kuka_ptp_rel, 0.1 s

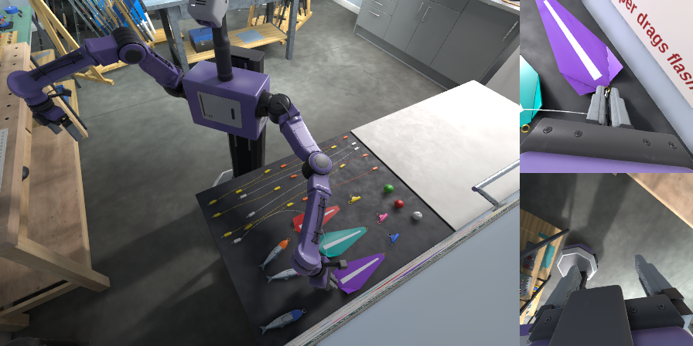R joints 150 -2 -42 81 49 -93 -14, 484 -473 272, 0 0 -100, 0 -100 0, 94. L joints 66 52 115 52 5 106 61, 574 628 20, -5 60 -80, 99 10 1, 11. Torso joints 688. Base. Camera 844 453 934, -55 -21 -81, -36 93 1

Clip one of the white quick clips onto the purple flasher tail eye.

R: PTP_REL {A1 0.24, A2 0.32, A3 -0.27, A4 0.30, A5 -0.12, A6 0.22, A7 -0.58}
L: PTP_REL {A1 0.33, A2 0.73, A3 -0.47, A4 1.63, A5 -0.19, A6 1.28, A7 -0.08}
L: GRIP(0.0)
